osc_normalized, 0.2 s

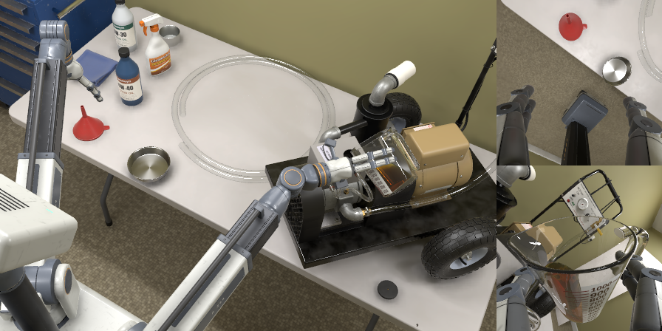R 749 -382 471, 76 -65 0, -35 -40 85, 112, tips 0 -69 146, 12 61 147, -12 59 147. L 581 514 356, 0 0 -100, 54 -84 0, 126, tips 0 75 145, 12 -74 147, -12 -74 147. Camera -203 -505 1554, 55 29 -79, 50 -86 4

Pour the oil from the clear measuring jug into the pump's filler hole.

[0.012, 0.002, 0.000, -0.081, 0.027, 0.000, -0.55, 0.000, 0.000, 0.000, 0.000, 0.000, 0.000, 0.000, 0.000, 0.000, 0.000, 0.000, 0.000, 0.000, 0.000, 0.000, -1.00, 0.000, 0.000, 0.000, 0.000, 0.000, 0.000, 0.000, 0.000, 0.000]
